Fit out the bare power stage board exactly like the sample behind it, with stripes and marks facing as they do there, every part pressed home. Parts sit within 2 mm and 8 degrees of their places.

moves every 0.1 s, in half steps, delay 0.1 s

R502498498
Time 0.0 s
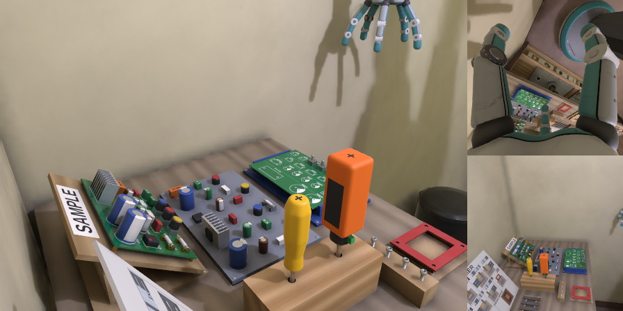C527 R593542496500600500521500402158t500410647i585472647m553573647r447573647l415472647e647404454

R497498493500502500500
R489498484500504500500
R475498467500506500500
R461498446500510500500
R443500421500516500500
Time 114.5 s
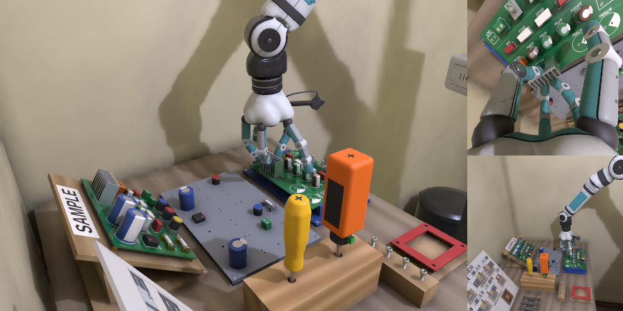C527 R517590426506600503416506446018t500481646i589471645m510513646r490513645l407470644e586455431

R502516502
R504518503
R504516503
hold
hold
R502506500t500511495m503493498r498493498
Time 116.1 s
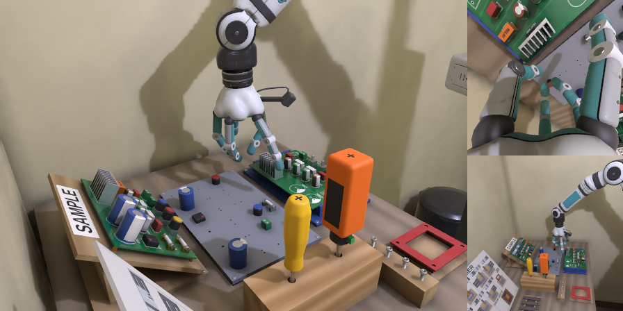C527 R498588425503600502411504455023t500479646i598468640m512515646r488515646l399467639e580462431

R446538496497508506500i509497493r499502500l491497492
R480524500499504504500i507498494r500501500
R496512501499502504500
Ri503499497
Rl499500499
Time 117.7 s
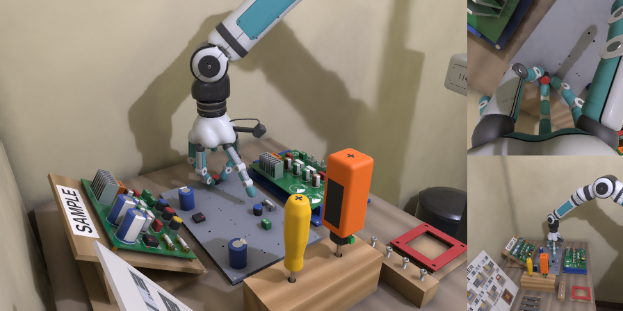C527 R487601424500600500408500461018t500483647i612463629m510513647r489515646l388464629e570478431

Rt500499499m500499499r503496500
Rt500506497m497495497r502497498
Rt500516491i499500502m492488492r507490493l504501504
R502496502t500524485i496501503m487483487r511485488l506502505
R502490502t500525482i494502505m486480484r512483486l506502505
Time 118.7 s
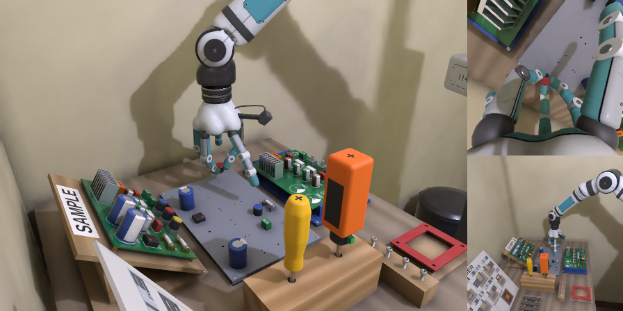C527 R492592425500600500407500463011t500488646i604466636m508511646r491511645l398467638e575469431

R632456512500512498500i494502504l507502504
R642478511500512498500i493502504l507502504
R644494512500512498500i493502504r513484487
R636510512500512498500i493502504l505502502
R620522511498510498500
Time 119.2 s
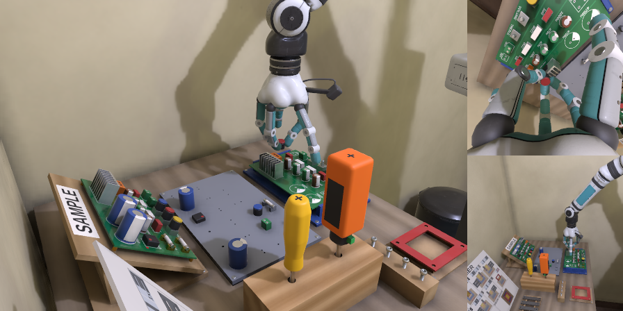C527 R527582427499600500404499472011t500488646i594469642m508511646r491511645l407470643e598445433

R584532507498506498500
R546534504500504498500
R520526504
R506512501
R504504501
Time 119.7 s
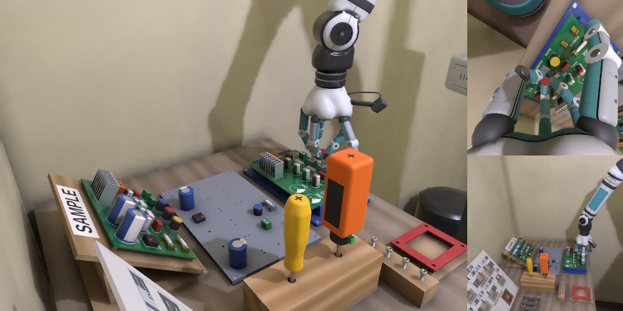C527 R546589429500600500402500478011t500488646i590470645m508511646r492511645l411471645e603442433

hold
hold
hold
R501500504488500498500
R503500505480500498500i499501500r514485487
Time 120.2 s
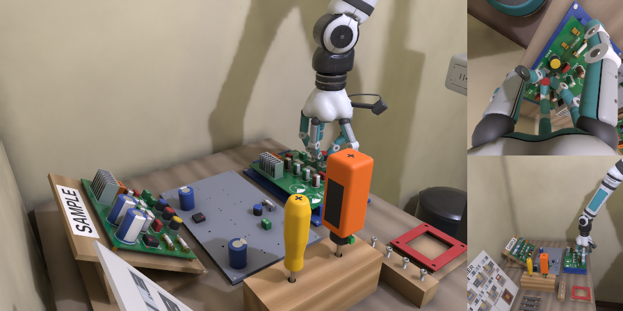C527 R546590429500600499403500478011t500488646i590470645m508511646r492511645l411471645e602442433

R501500506484500499500
R502500502
R502502500
hold
R502502502t500522485m485481484
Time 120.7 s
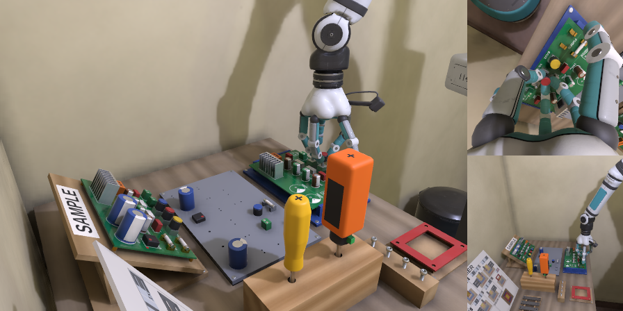C527 R546591429501599490403499478011t500488646i589471645m508511647r492512645l411471645e601443436

R502504502
R502508500
R500512500
R500514502
R502516502500500502500
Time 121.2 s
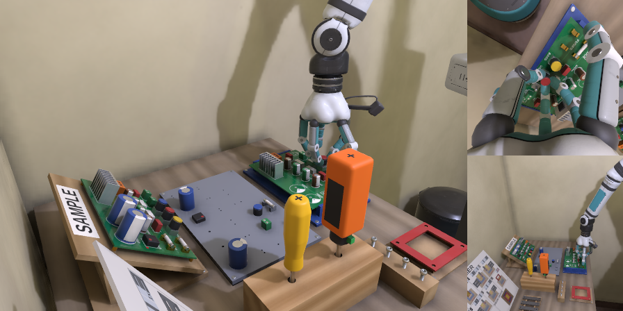C527 R546593429501599490403499478011t500488646i589471645m508511646r492511645l411471645e599444436

R502516500
R502522500
Rt500523484m486481486r512484488
R502518500
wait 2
R502508500t500512493m492490494r506492495
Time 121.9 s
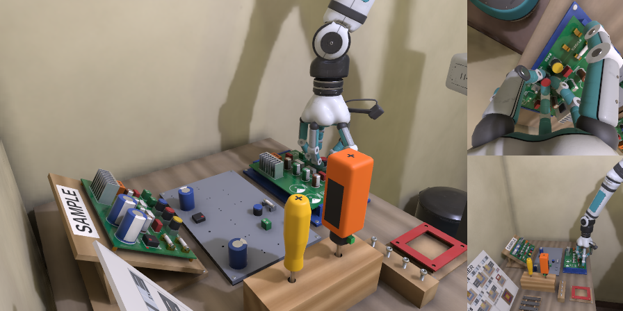C527 R546594429500599490403498478010t500487646i589471645m509510646r493511644l411471645e598445436

R502502500t500499500m499500500r500499500
R502502500m500500499r500500499
R502498500r500500499
R502486500t500500499m500501499r500501499
R502472500i502499499r501500500l498499499
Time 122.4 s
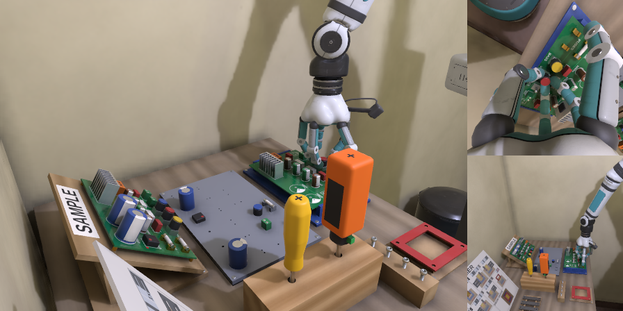C527 R546594429501599490403498478015t500485646i589471645m510512647r491512645l411471645e599444436

R499464496500506500500t500498499m502503500r499502500
R492466488502514500500t500494500i510497495m504505501r496505501l491497495
R475482471506532499500i516495491l485495491
R456494453508552499500i515495490m502503500r497503501l485495490
R447498442508562499500i512496491r499501501l489497493
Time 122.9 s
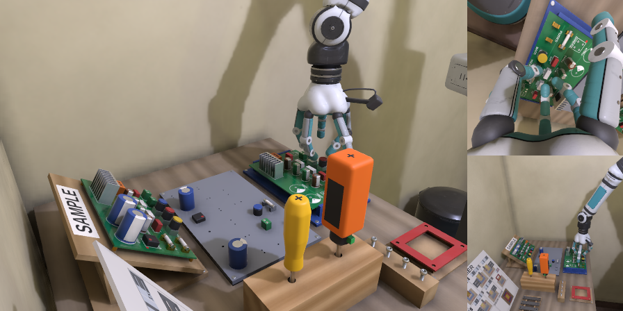C527 R542587424499600493400499496026t500479646i601467639m513516647r488517645l399467638e603442434

R448498440509566497500i509497493m500501500l492497494
R447498442509566496500l494498495
R447498442509566496500i504499497
R442508437509572496500
R433520429507580493500r500501500
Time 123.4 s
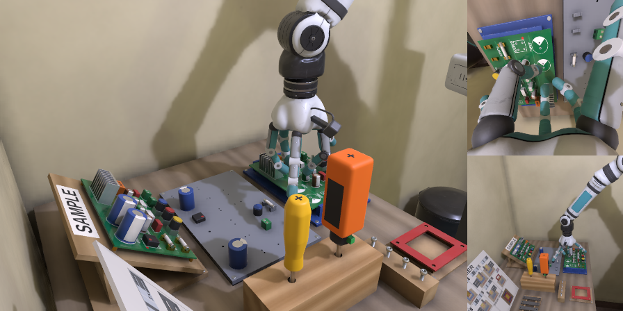C527 R527587408501600503417500555027t500478646i613464629m513517647r487517646l388464630e595449424

R444530439505568493500l499500499
R468536466503540496500
R490528490500516500500
R500516500
R502506502
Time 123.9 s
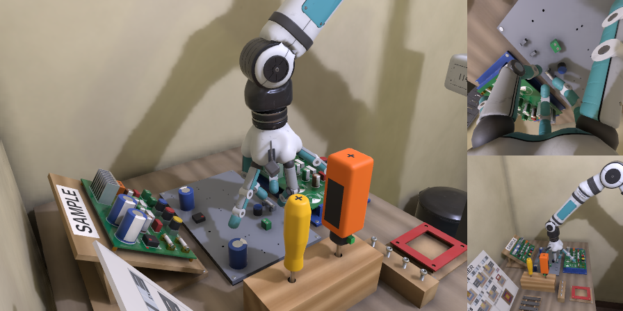C527 R517595397508600505446500584028t500478646i612464630m513517647r487518646l387464629e583462416

hold
hold
hold
R502506502
R502516502
R502520502
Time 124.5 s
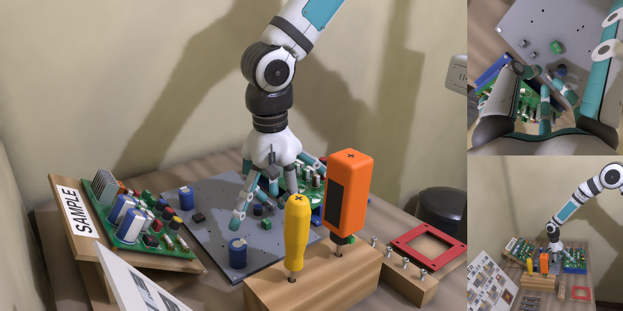C527 R517597397507600505446500584028t500478646i612464630m513517647r487518646l387464629e582463416

R502518502t500501500m499499500r500499500
R502514502t500504500m497496500r502496500
R502508502
Rt500504500r503496500
R502500500t500502499i499500500m498498499r501498499l502500502
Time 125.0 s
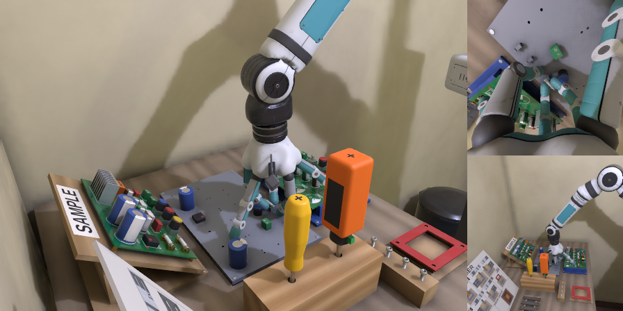C527 R517601397507600505446500584021t500482646i612464630m511514647r489515646l387464629e580465415

Rt500502499i498500502m498498499r501499499l504501503
Rt500502499i497501502m498498499r501499499l505501504
R502496502i499500501l505502505
R502494502l503501503
R502488502i501500499l504502503
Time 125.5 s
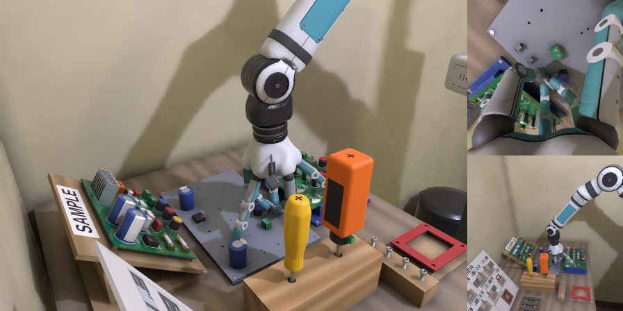C527 R517601397507600505446500584017t500485645i607465635m510513646r489514646l392465633e580465415

R504482503l501500500
R508472503
R521460508i498500501
R557450520497500504500i497501502
R597448536497500506500i497501503
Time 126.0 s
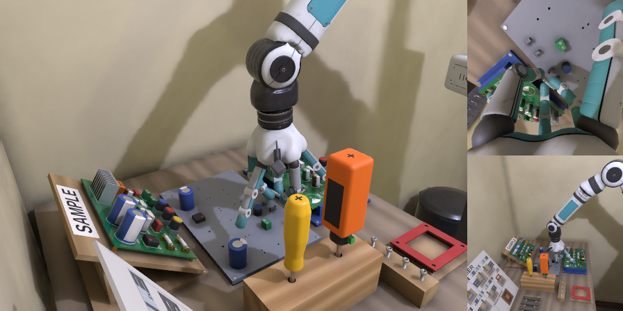C527 R520594397507600504446500584016t500485645i606465635m509512646r489514646l398466638e584461416

R624464545497500506500
R634488546495500505500
R624506543495500505500i502499498
R603516535497500504500
R563526522
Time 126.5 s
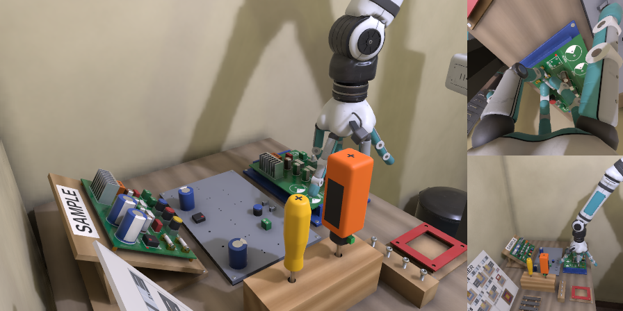C527 R553589408500600500446500584016t500485645i605466636m509512646r489513646l398466638e604442424

R526530511500500500500
R507522505
R502512502
hold
hold
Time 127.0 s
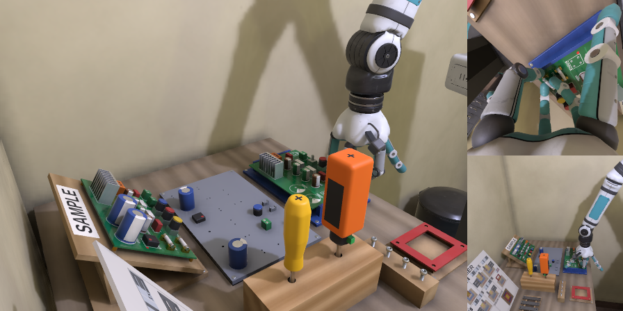C527 R558595410500600500446500584016t500485645i604466637m509512646r489513646l397466638e604442424

hold
hold
R499500504500508500500
R497502504500514500500
R499504504500510500500
R502504502
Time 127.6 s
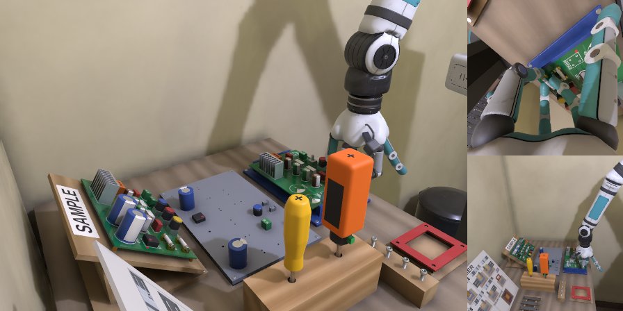C527 R558595411500600500451500587016t500485645i604466637m509512646r489513646l397466638e603442424

R502502502
R502502502i504499497l496499497
R502502500t500499501m500501500r501500500
R502500498t500497501i507498494m501503500r500502500l491497492
Rt500494502i507498494m503505501r498503501l493498494
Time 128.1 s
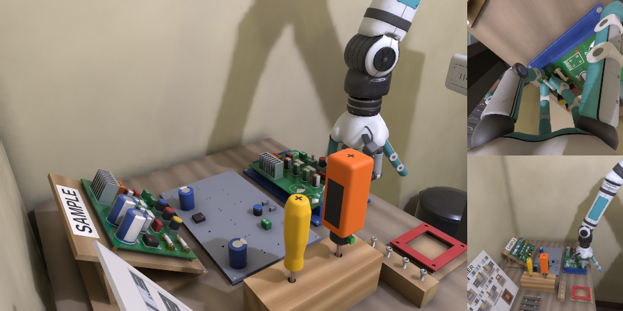C527 R558596410500600500452500588016t500486645i607465635m510512646r489514646l395466636e603443423

R502496500t500493502i504499496r498503501l493498494
R502486500500494500500t500493503i503499497r499503501l494498494
R504480503500490500500t500496501r500501500l496499496
R507480505500490500500t500499500
R513486508
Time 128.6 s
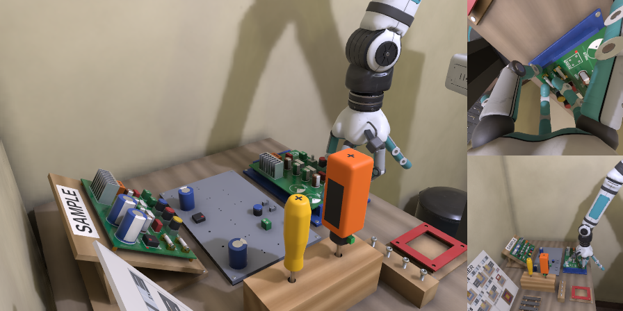C527 R558594410500600500448500585026t500478647i612464630m512517647r488517647l390464631e605442424

R513492508498498500500t500501500
R511498506l498499498
R507500505500500500500
hold
Rl496499496
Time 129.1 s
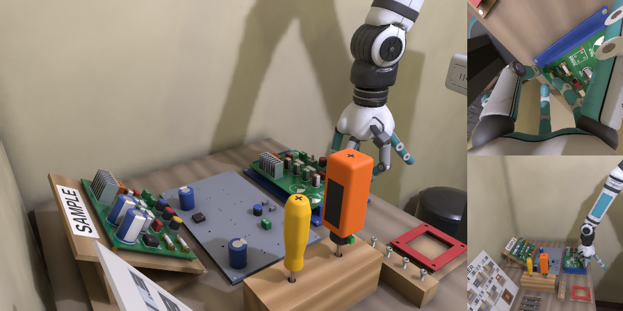C527 R560592412500600500446500584026t500479647i612464630m512517647r488517646l390464632e607440425

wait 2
R502502502
R502504502
R502506502
R502508502
R502510502
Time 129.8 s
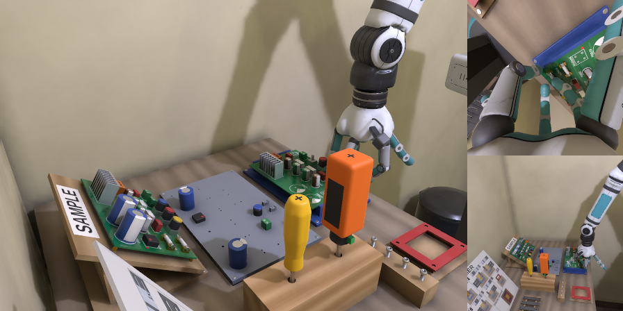C527 R560593412500600500446500584025t500479647i612464630m512516646r488517646l389464631e606440425

R504512503
R504514503
R506514503m502503502
R506518501
R508520501m504505504
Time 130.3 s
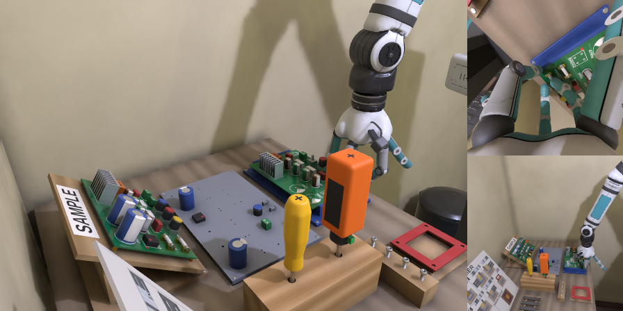C527 R560595412499600500446499584023t500479647i612464630m510514644r488517646l389464631e605441424

hold
Rm506507507
Rm507508507
Rm508509508
Rm509510509
R506512501499498496500m510511509
R494492499499492496500m511512510
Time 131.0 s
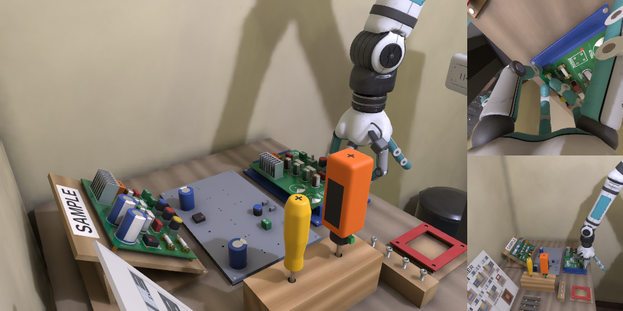C527 R559595412498600500446499584022t500479647i612464630m509513643r488517646l389464631e604442424

R477470494500482498500t500498500m512514509r499502500
R442462485500468498500m512513506r498502500
R414466479500452498500m499499497
R387480474498436500500m495494495
R370492468498426500500m494493495
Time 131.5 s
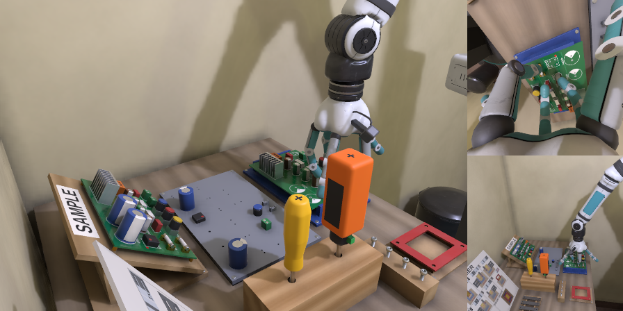C527 R545588407500600500423500564035t500477647i612463629m519524650r486518646l389464631e604442424

R362498465500424500500
R360498465500422502500
R364498465500422502500
R368498468500424502500
R377498470500430502500
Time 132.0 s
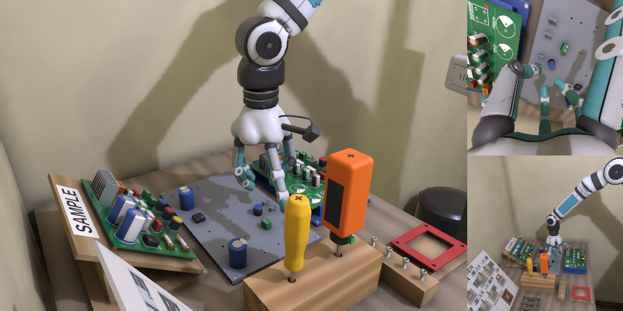C527 R507588398501600500400501496031t500477647i612463629m514519647r486519647l389464631e585459419

R387498472498438502500
R409506477498448502500
R432520484499460504500
R459528491499476504500
R482532497
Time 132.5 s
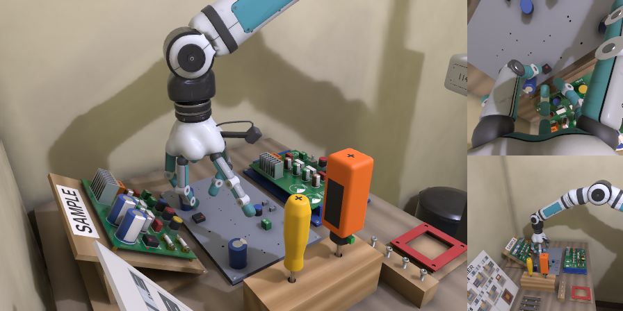C527 R481591391501600500414501448031t500477647i612463629m514519647r486519647l389464631e571482415

R496526501500498502500
R502514502
R502504502
hold
hold
R502506500
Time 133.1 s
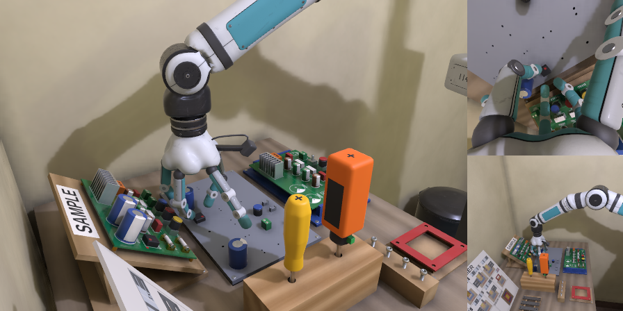C527 R480596391500600500416500446031t500477647i612463629m514519647r486519647l389464631e568488415

R502514500
R502518502
R502518502
R502514502
R502508502
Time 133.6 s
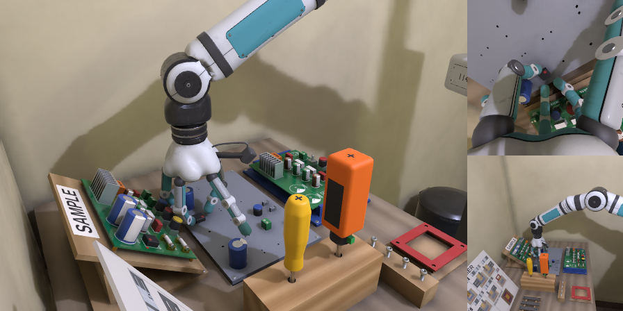C527 R480600390500600500415500447031t500477647i612463629m514519647r486519647l389464631e568490415

R502502502
hold
Rt500502500m499499500r501499500l498499498
Rt500505500m497496500r503496500
Rt500505500
Rt500505500m497496500r503496500
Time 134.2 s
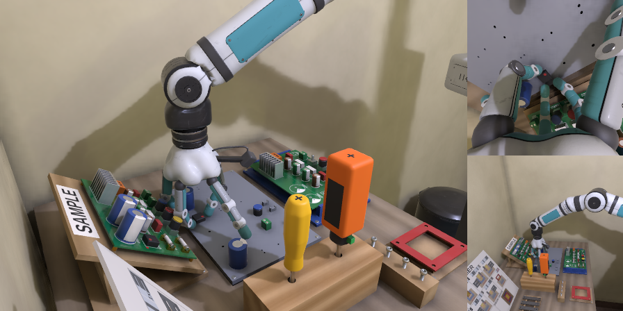C527 R480601390500600500415500447028t500479647i612463629m513518647r487518647l389464631e567491414

Rt500501500m497496500r503496500
Rm497496500r501500500
Rt500504498m498498498r502498498
Rt500508496i495502504m498497497r503496497l502500501
Ri494502505l505501504
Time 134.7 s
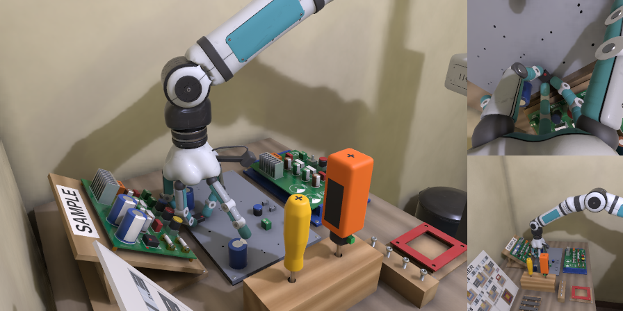C527 R480601390500600500415500447021t500481647i612463629m511514647r489515647l389464631e567491414

R502496502i494502505l506502505
R502492502i494502505m498496498r502495498l504502503
R502488502i494502505
R502486502i494502504
R506492501i494502504l498499498
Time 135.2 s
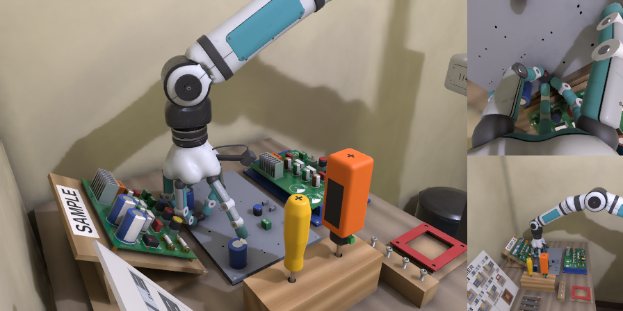C527 R480600390500600500415500447020t500483647i604466637m511515646r490515647l400468640e568490415

R510498502i494502504l497499498
R508502501i494502504
R504504503
hold
R502500502t500505498i499500500m499497499r501496498
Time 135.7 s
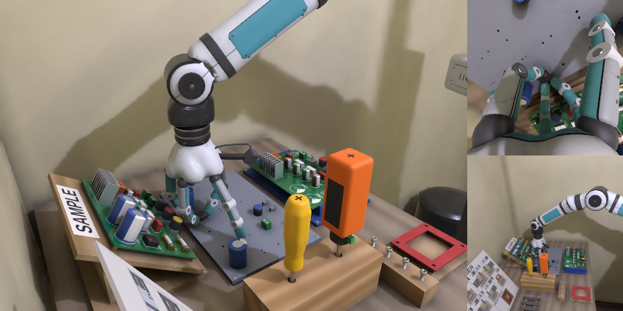C527 R481600390500600500415500447019t500483647i595469642m511515646r490515647l399467639e568489415

Rt500502499i501500499m500499499r500499499l501500500
Rt500499500m500501500r500501500l501500501
Rm500501500r499501500
Rt500499500m501501500
Rt500499500m501501500r499501500
Rt500498500m502502500r498502500
hold
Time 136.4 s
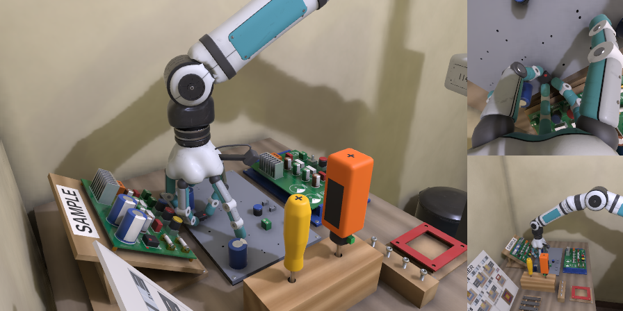C527 R481601390500600500415500447024t500480647i596469642m512517646r489517646l399467639e568489415

Ri506498497m501500500l496499497
R502498502t500499500i510496493l492498494
Ri512496491l493498494
Ri510497492m500500501l494498494
Ri508497494m500501500l494498495
Ri505498496
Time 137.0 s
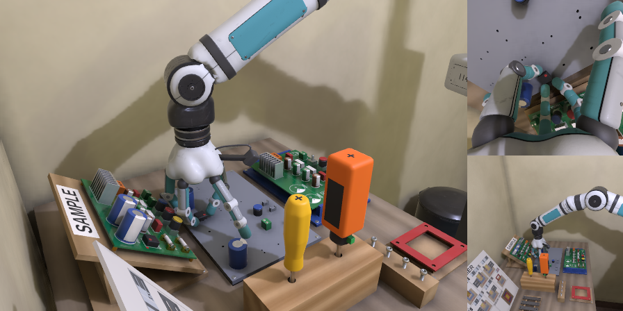C527 R481601390500600500415500447027t500479647i607465634m513517646r487518647l393465634e568489415

hold
R502498502500498500500
R500498500500496500500i501500499
R500498500500494500500t500502500m499499500r501499500
R502498500t500505500m498497500r503496500
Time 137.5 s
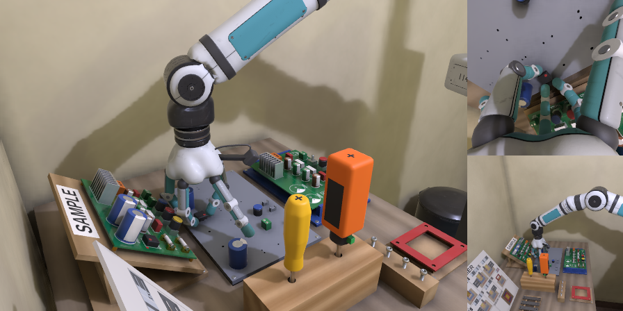C527 R481601390500600500416500445027t500479647i612463630m513518646r487518647l387464629e568490414

Rt500505500
Rt500506500m497496500r503496500
Rt500502499m500499500r501499499
Rt500506496i500500499m498497497r503496497l501500501
Rt500509494i497501502m496494495r505493495l505501504
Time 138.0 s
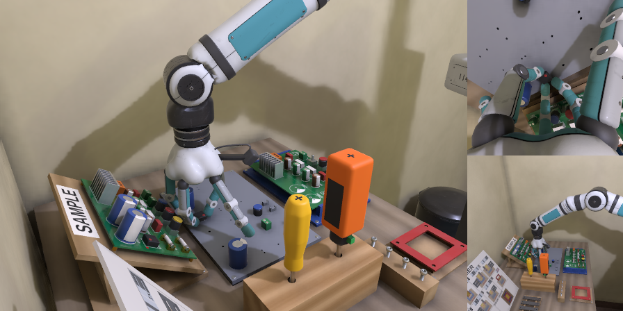C527 R481600390500600500417500444021t500483648i611464631m511516647r489516647l387464630e568490414

Rt500511494i494502505m494492495r505491495l506502505
Ri495502504l506502505
R502496502i496501503l506502505
R502492502m496493497l506502505
R502488502i499500500l506502504
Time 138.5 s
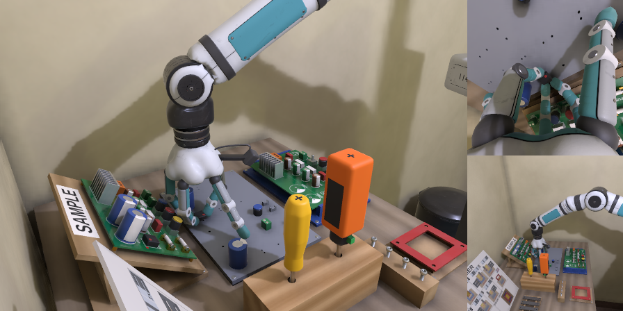C527 R481601390500600500417500444019t500484646i601467639m510515646r490515646l394466635e568490414

R502482502m497493496l506502504
R506470503500504500500l505502504
R515456505500510500500i503499498l506502504
R543446512500530500500l504501502
R574444517500552500500r504492496l500500499
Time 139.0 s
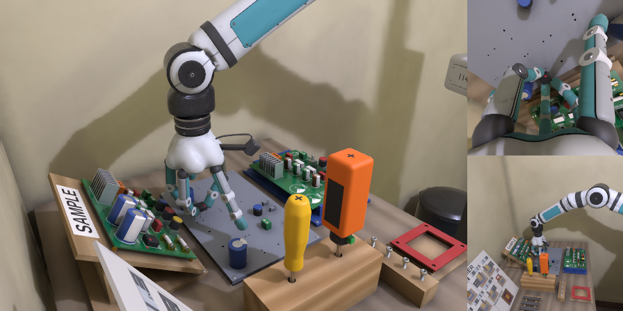C527 R482594390500600500415500447019t500483646i596469643m510515646r490515646l403468642e570484415

R597460524498568500500l501500500
R611482528498580500500l503501501
R625494530500590500500r503492496l505502503
R636496533500598498500
R640498533500600498500l504501502
